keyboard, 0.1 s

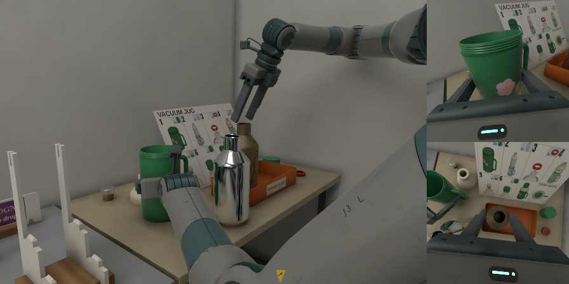R 91 126 973, -33 90 28, 65 0 76, 67. L -150 296 851, -32 24 92, 95 0 32, 109. Camera 387, 0 21 98, 100 0 0

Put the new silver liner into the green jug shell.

R> a6 r5 s19 q7 z3 L> x10
